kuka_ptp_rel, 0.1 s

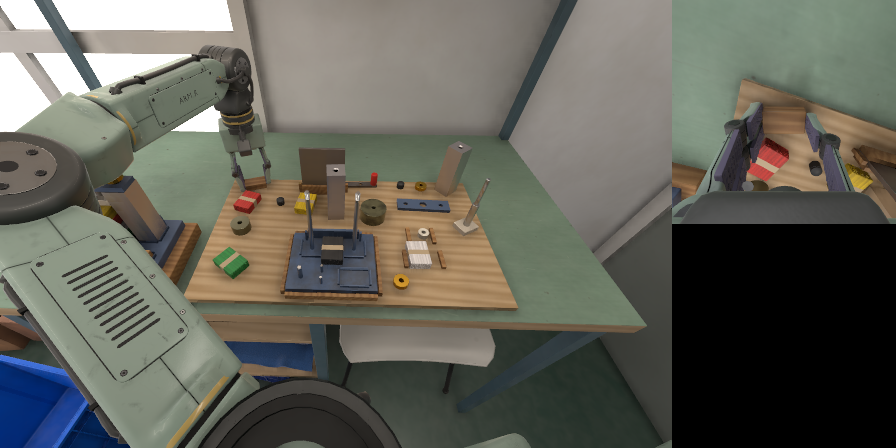R joints -41 113 97 79 -114 -87 -36, 813 3 37, 1 0 -100, 0 -100 0, 49. Torso joints 606. Base. Head -17 47. Camera 232 -24 456, 65 -20 -73, -30 -95 0

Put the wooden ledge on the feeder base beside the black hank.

PTP_REL {A1 -0.60, A2 -0.87, A3 -2.50, A4 0.43, A5 1.34, A6 -1.91, A7 -0.74}
GRIP(44.4)
